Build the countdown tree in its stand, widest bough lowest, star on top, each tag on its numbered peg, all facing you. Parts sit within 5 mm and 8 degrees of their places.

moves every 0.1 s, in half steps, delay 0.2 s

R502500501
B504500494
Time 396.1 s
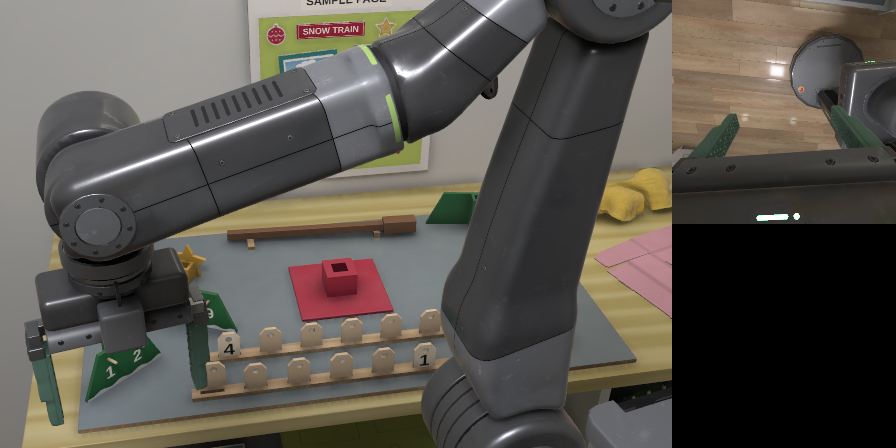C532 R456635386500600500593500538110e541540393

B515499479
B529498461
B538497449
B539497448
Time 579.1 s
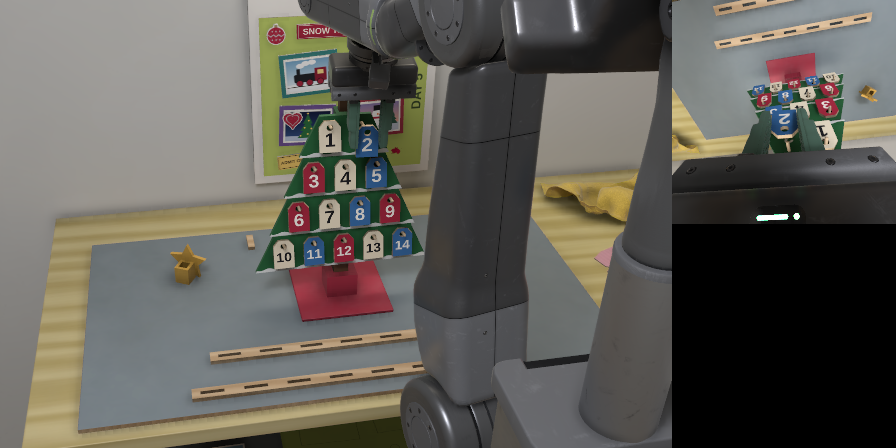C532 R510639518498599512401500485030e531558423

R500500504502500501500
hold
hold
hold
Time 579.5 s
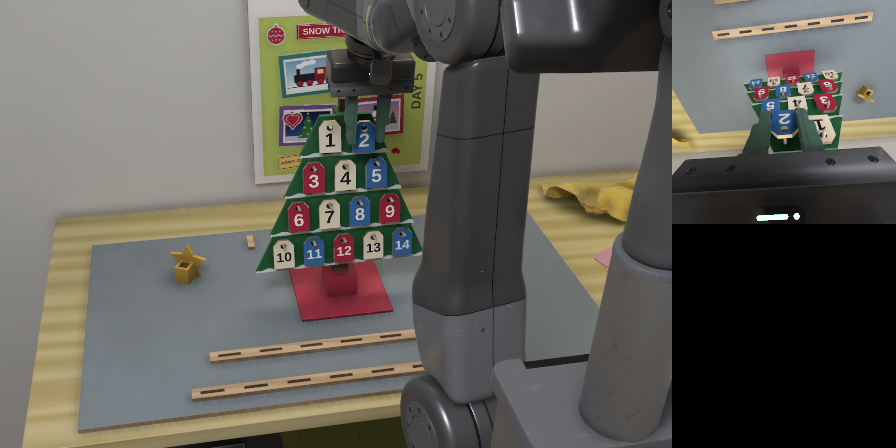C532 R510639521497599512402500482030e530559426

R499500511
R496502521498500499500
R496506525
R496508521500500500510
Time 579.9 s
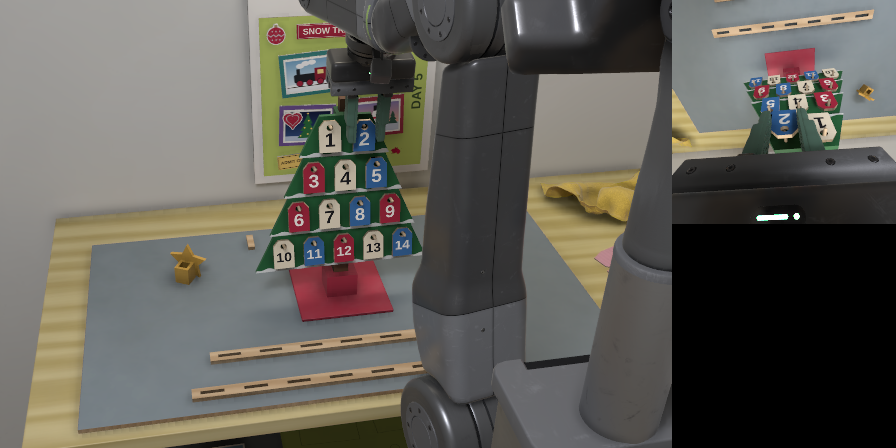C532 R510639522497599512402500482030e530559426

R497504510502500501506
R499500502
hold
hold
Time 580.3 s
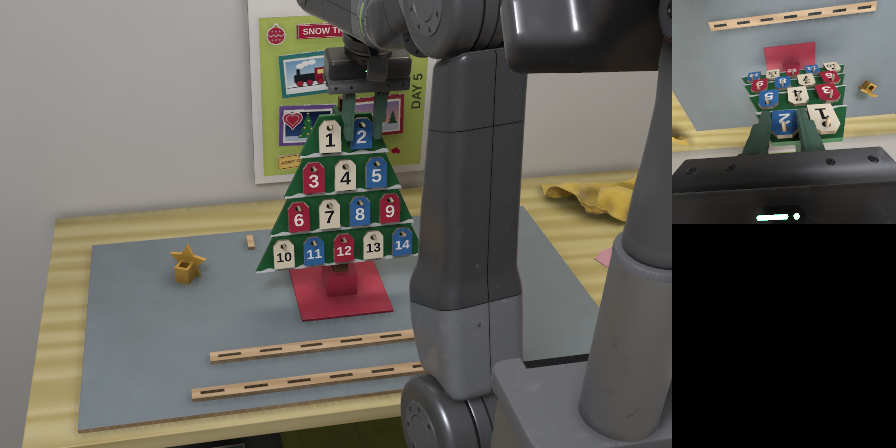C532 R509640526497599512402500482030e528559431

hold
hold
hold
hold
hold
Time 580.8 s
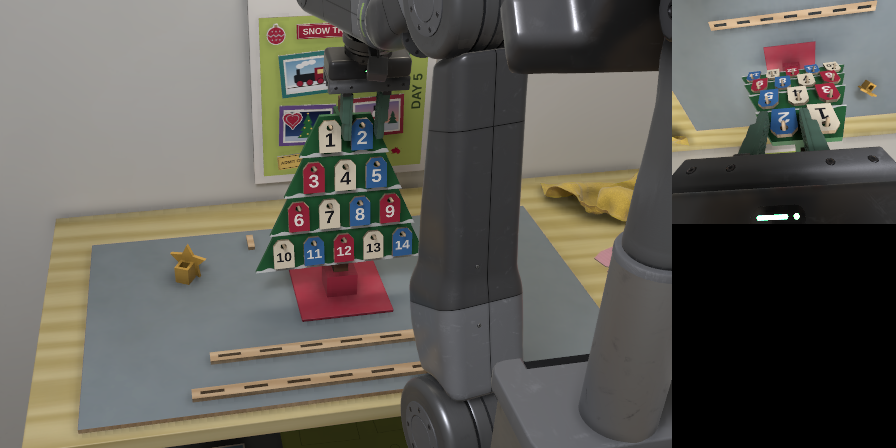C532 R509640526497599512402500482036e528559431

R503488486
R504476470500504500500
R502462452502518501500
R493456443504530500490
R472464448504536500500
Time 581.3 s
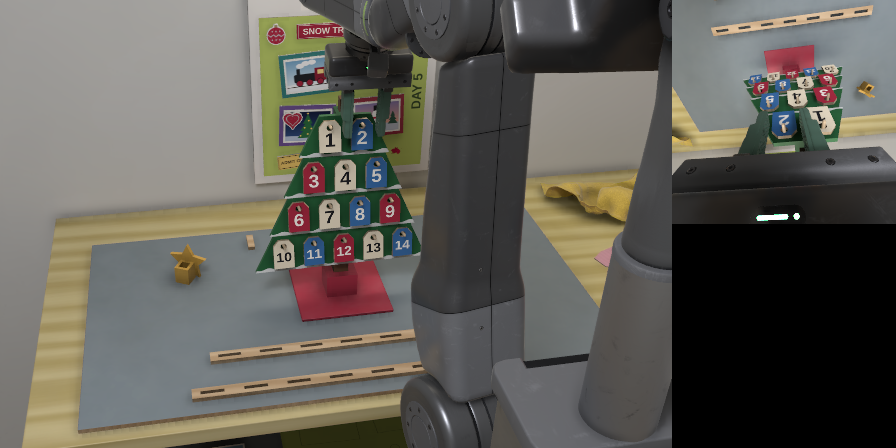C532 R509637522498599512401500485036e529559428

R449486463504538500500
R425512489504544500500
R410534506504550500500
R404550522505552498500
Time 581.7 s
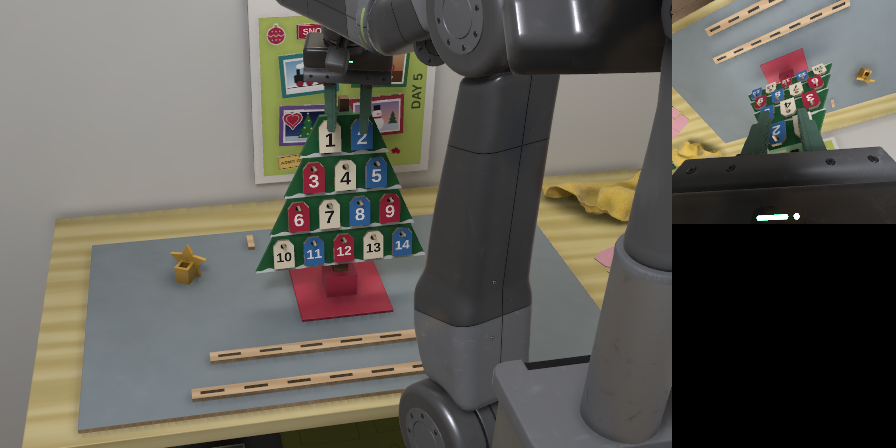C532 R501631513502599516401500512026e533558418

R408556528505554498500
R414558533505554498500
R418560535506554496500
R419562538506554496500
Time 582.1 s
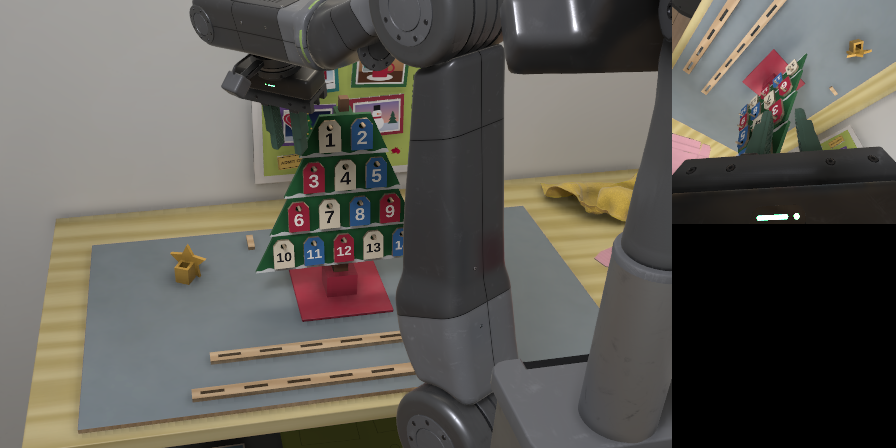C532 R481642517511598517413501549026e522560429

R420564538506554496500
R423566538504554496500
R426568537504554496500
R428568538504554496500
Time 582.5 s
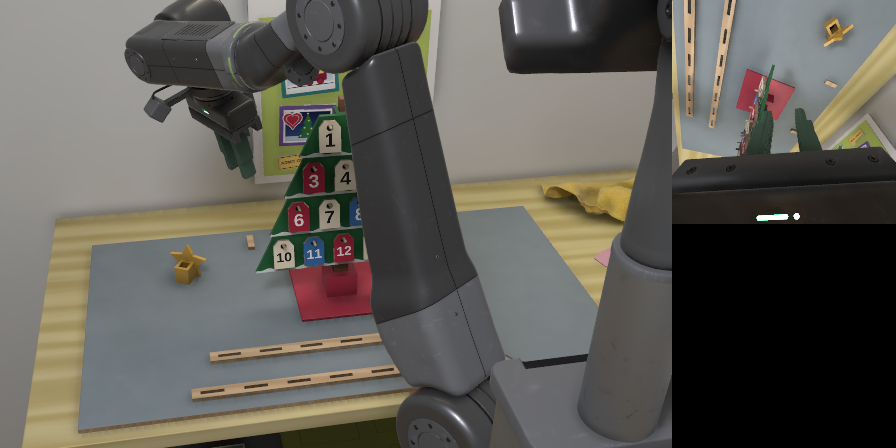C532 R466654525520597516435501576026e504567444

R429568538504552496500
R432572538503552495500
R433574536503554495500
R436578535500554496500
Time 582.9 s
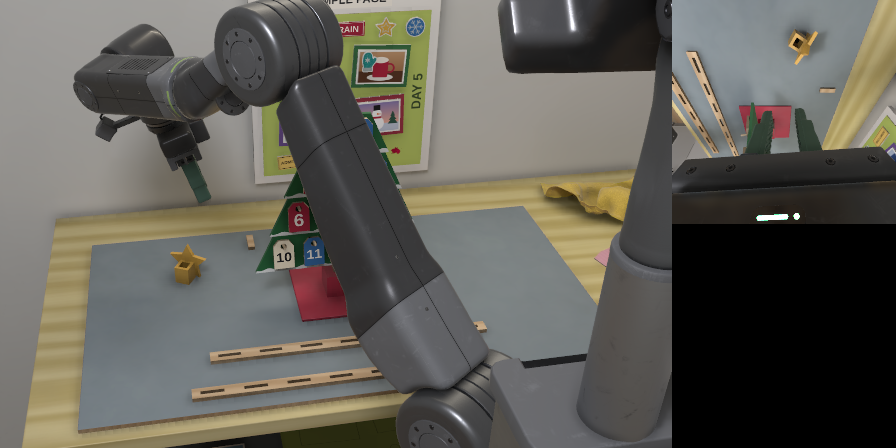C532 R447671534530595507475500597026e485582459

R443580534500552496500
R457578528500546496500
R473572518500540496500
R492556507501526498500
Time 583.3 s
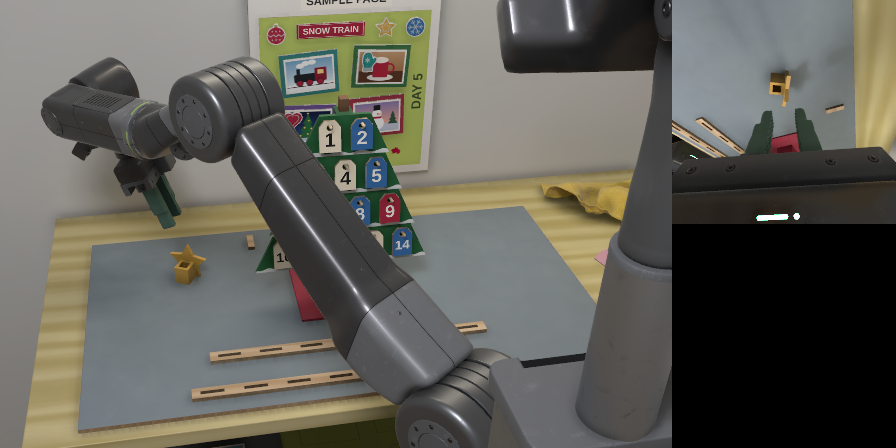C532 R434688542535594494514501599026e469606473

R504540500500512500500
R508520497
R506512496
R504504497
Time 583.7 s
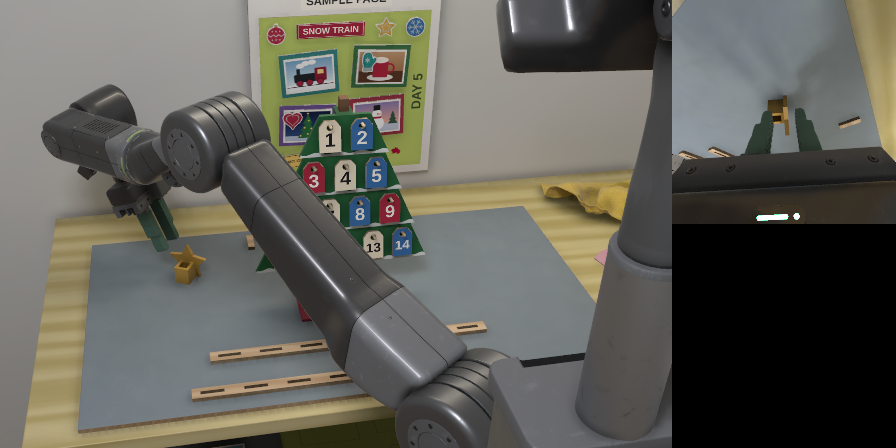C532 R432700544535593488530500595026e464619479

hold
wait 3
R503496499
hold
hold
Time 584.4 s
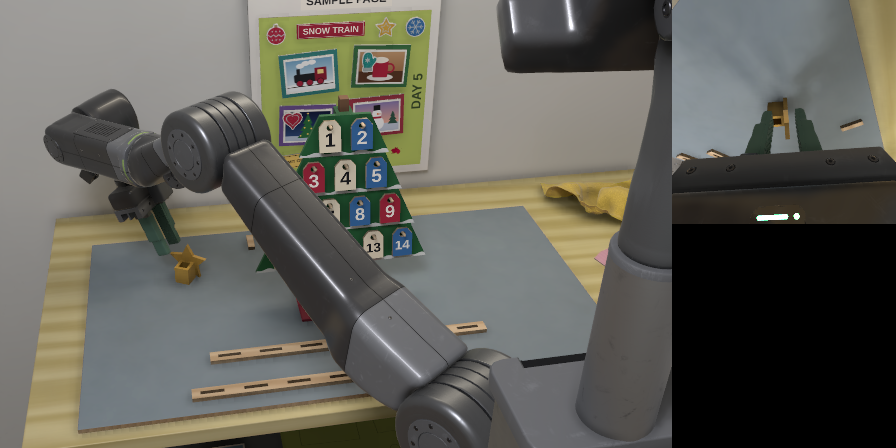C532 R432701544535593488530501595026e464619479

hold
R508510497
R513520497
R514520498
R511516496
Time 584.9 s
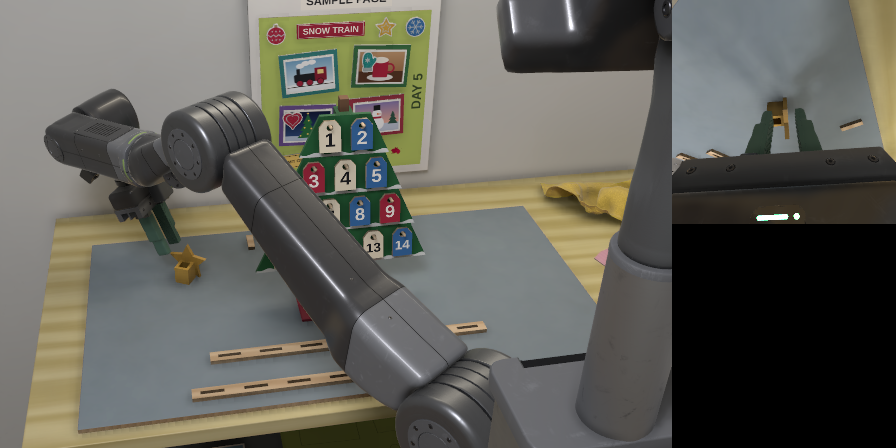C532 R433702544535593488530501595026e465619479

R506508496
hold
hold
R503498499500500500474
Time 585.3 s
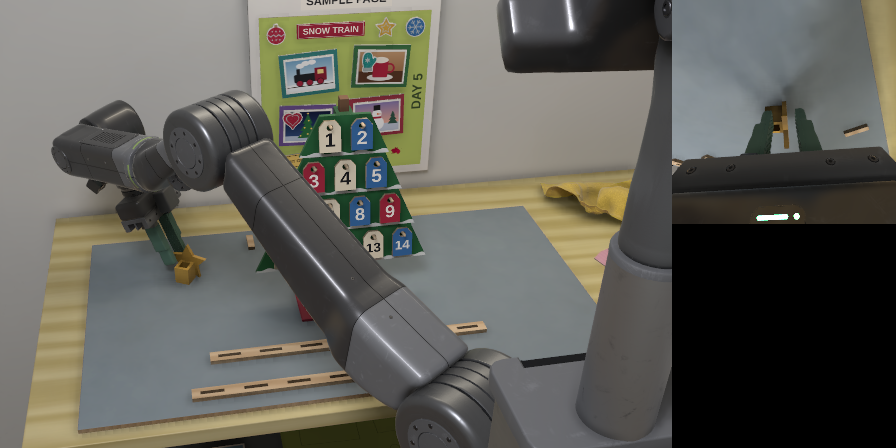C532 R435705543535593488530501595026e465619480

hold
R503500499
hold
hold
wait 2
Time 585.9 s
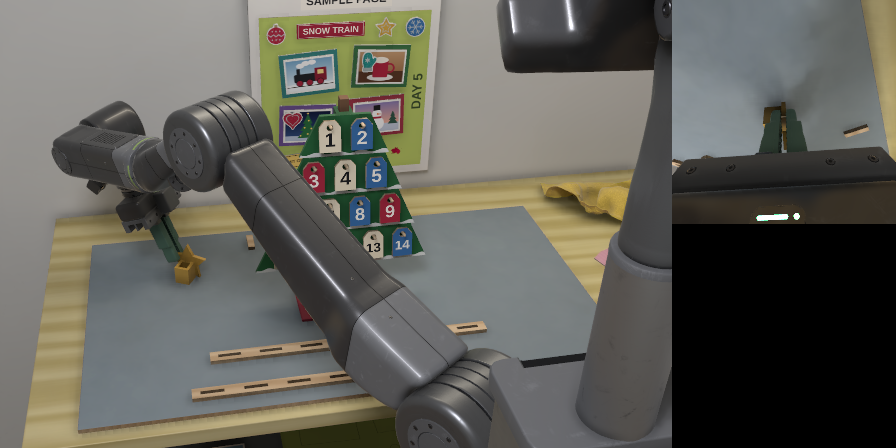C532 R435706544535593488530501595005e465619480

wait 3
R503478499
R502456496500502500500
R503436486500510500500
R504428473500520500500
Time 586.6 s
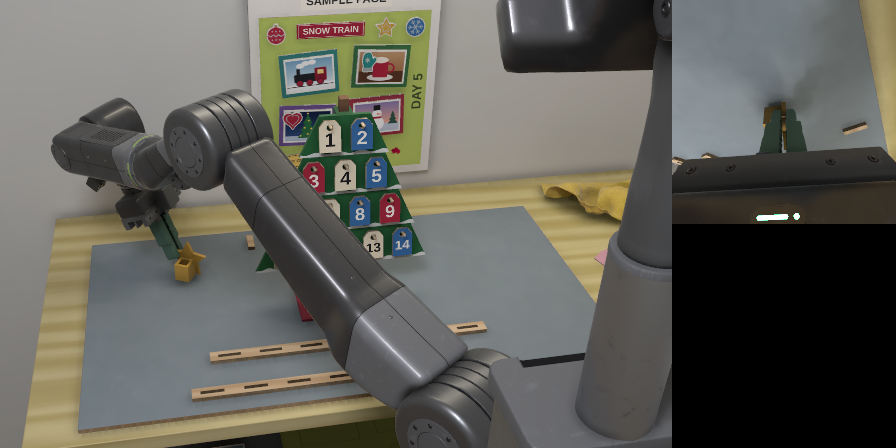C532 R435703544535593488530501595005e465619479

R510426449500538500500
R517428426500552500500
R526428412500562500500
R534428410500566500500
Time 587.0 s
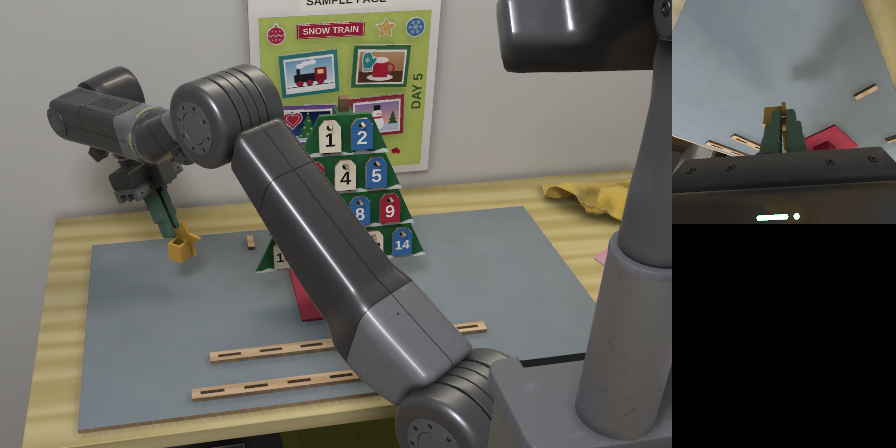C532 R436688536532593482549500587005e469609476

R544428412498568499500
R550428418498568499500
R558426428500568500500
R565424436499568502500
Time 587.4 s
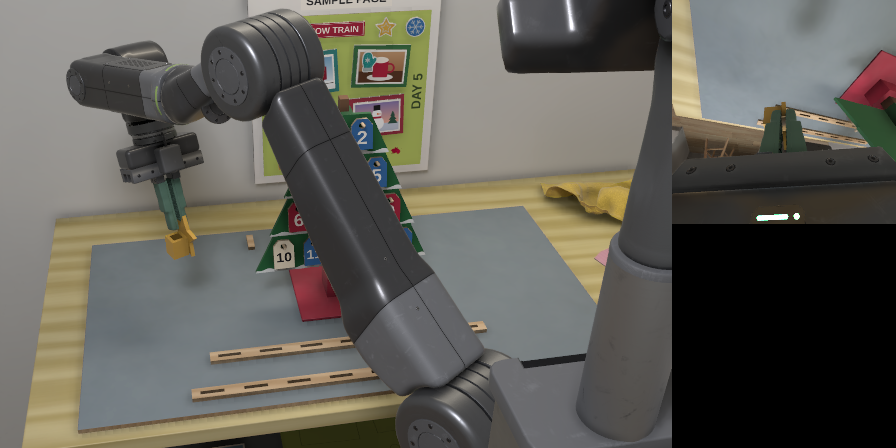C532 R443673517520593469584500554005e480590465

R572424449499568502500
R578424461500568500500
R581424476498568499500
R586426489498566499500
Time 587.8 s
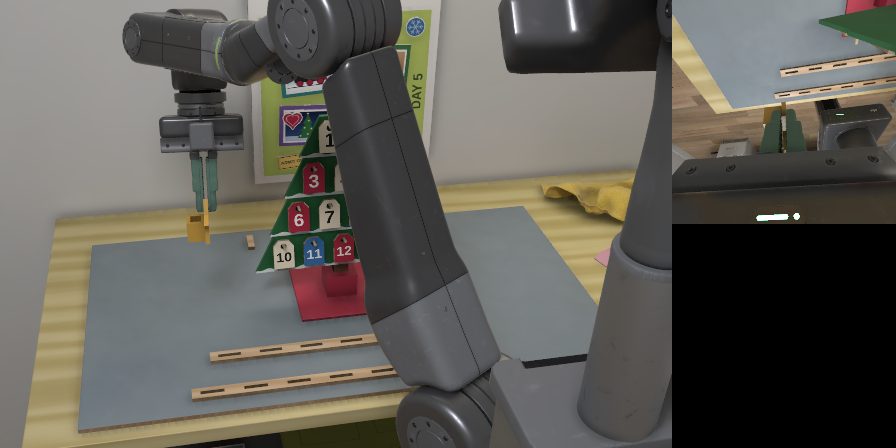C532 R457658505502593464600500506005e499572453

R589428504500566500500
R589430513500568500500
R590434525500568500500
R589438536501566498500
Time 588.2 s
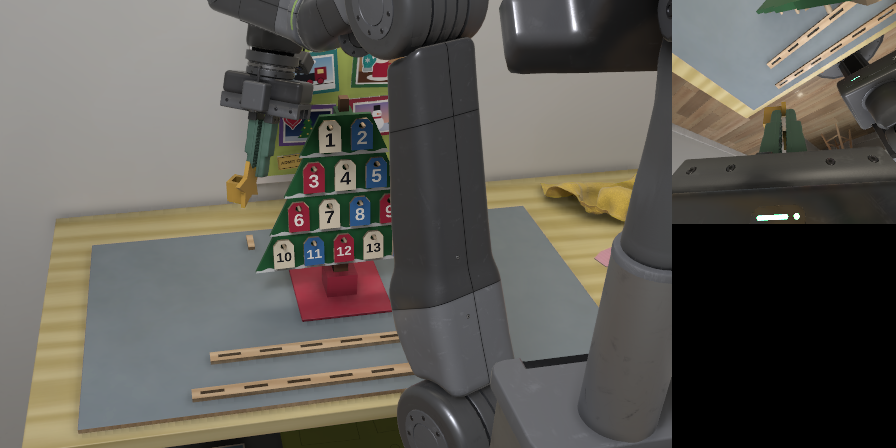C532 R475642504484593467590500457005e517563441

R587440546501566498500
R585442549500566500500
R581444549500562500500
R573450546501556498500
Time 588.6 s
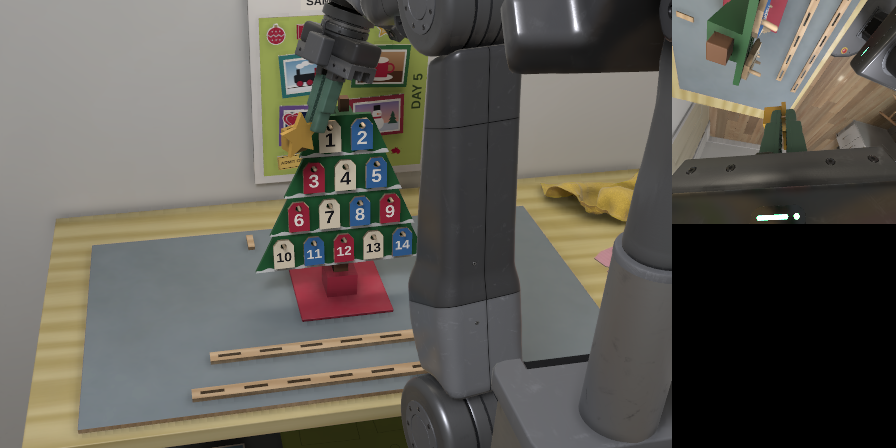C532 R494629512470593479558500419005e527560434

R555464534501542498500
R534476521500526500500
R517486511500514500500
R507494504500506500500
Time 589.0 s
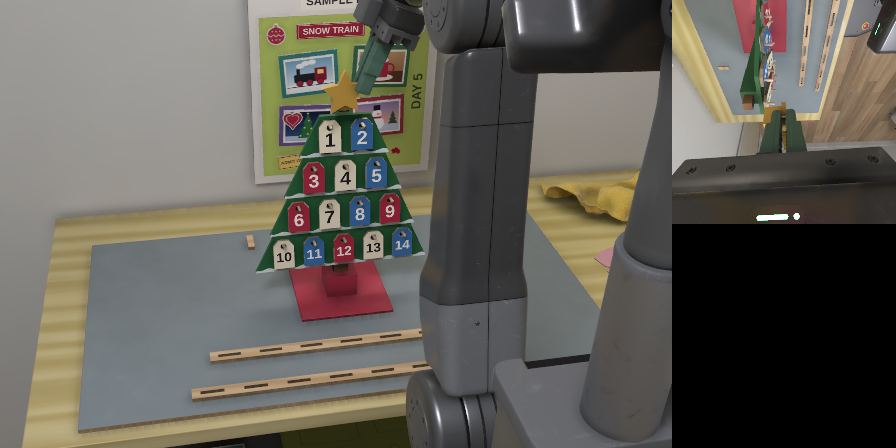C532 R508620521464593491525500403005e531560433

R503498499
hold
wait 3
R498500499
hold
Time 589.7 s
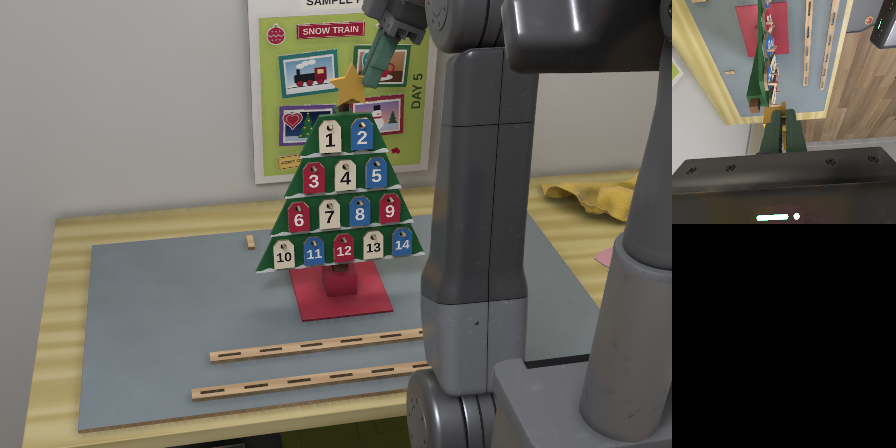C532 R510618522464593492521500402005e532560433

hold
hold
R496500513500502500500
R494504530
R492508534
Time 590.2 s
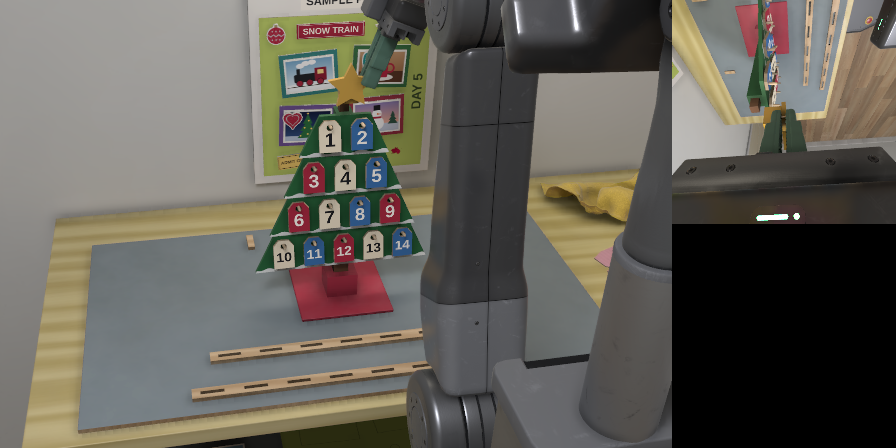C532 R510618522464593492521500402005e532560433

R495508529
R497508514
R498512504
R499514502
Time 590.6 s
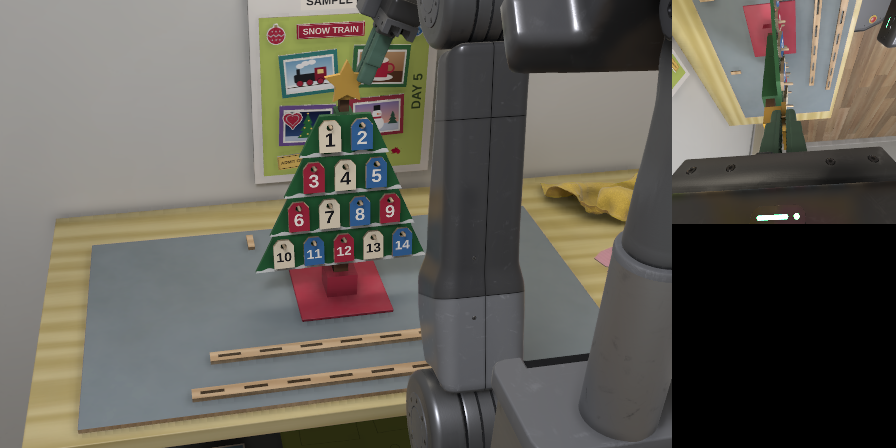C532 R508620528464593492520499402005e531561440

R498516504
R499518506
R499514506
R499508502
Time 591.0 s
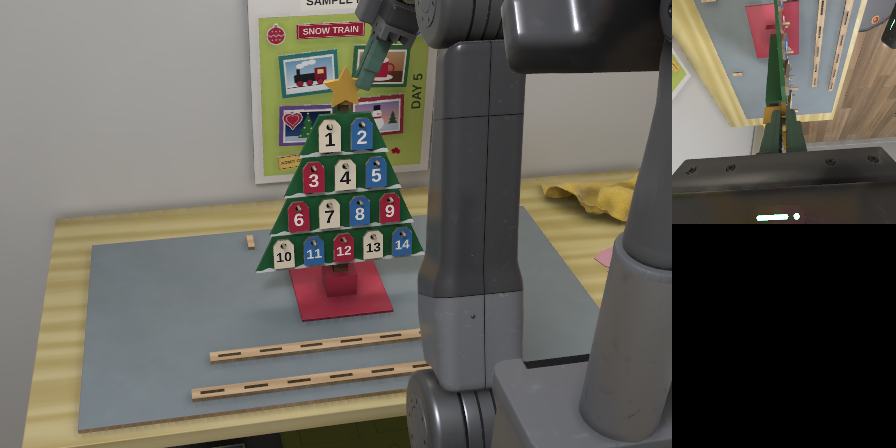C532 R508623530464593492520500402005e530562441

R500504496
R502502492
R502502492
hold
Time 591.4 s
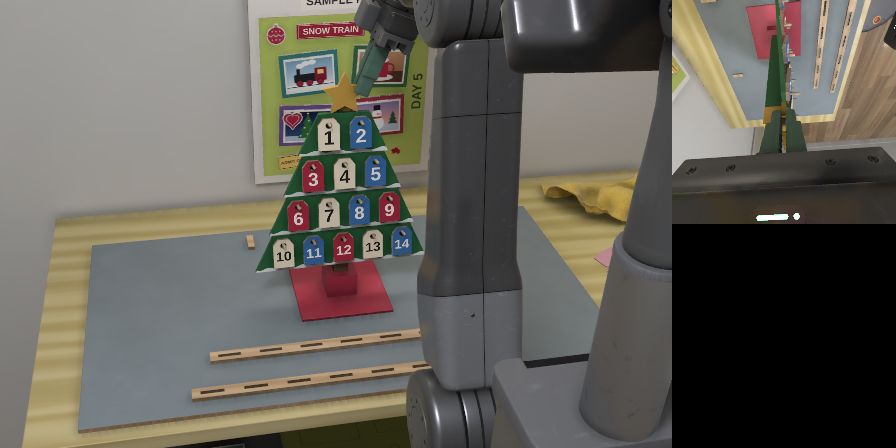C532 R507625531464593492520500402005e530562442

hold
hold
R501502498498502499516
hold
R501502498500500500500
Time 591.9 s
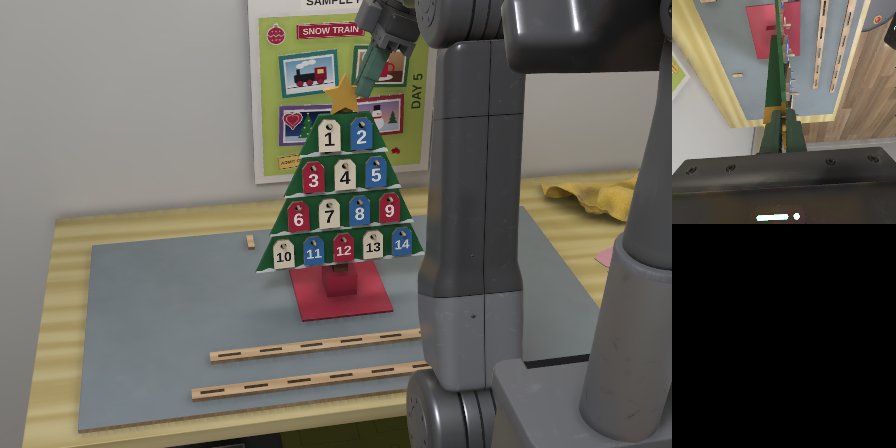C532 R508625530464593493520500402005e530562441

hold
hold
hold
R499498497
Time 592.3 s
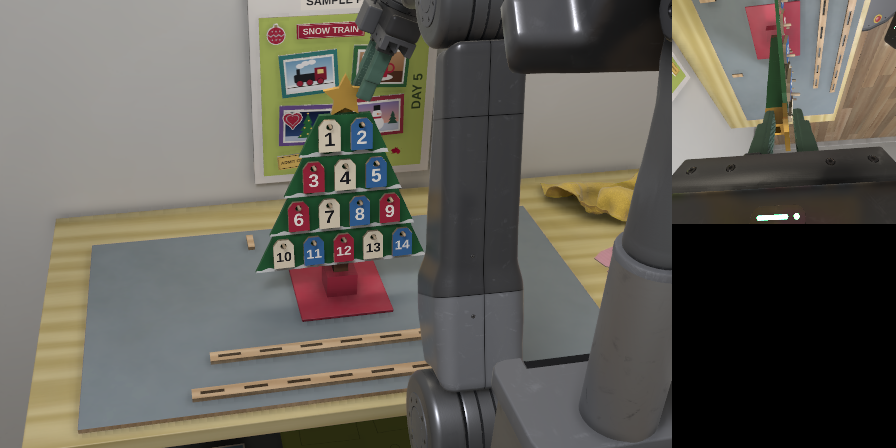C532 R508626530463593493519500402021e531562441

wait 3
R507482499
R515464501
R522452500501496498500
R525450495502488496500
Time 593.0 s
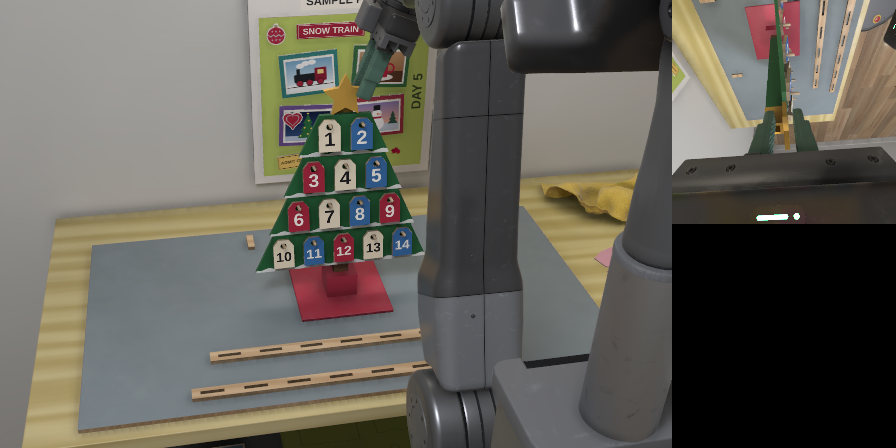C532 R508624530464593493519500402021e531562441

R530462481502470492500
R534478463504450488540
R532490445507434486540
R526496430510422485540
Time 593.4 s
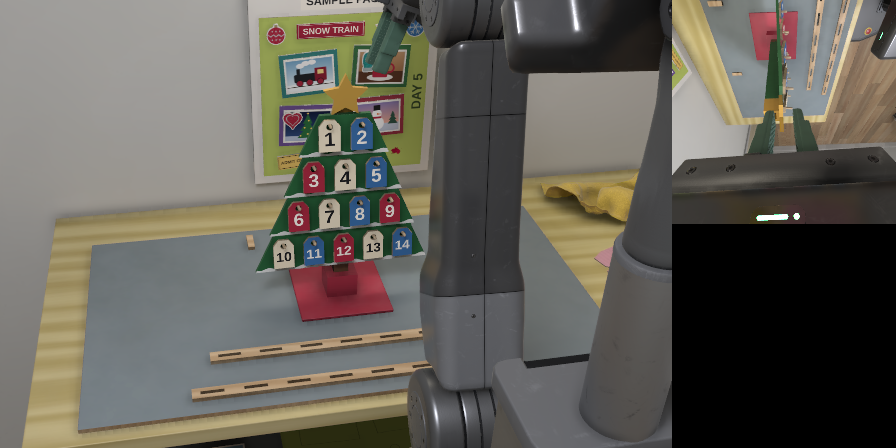C532 R514615529467594490530500405021e531562441

R512500423514416485540
R497502425516414486540
R484504429519414489538
R474504436520416492500
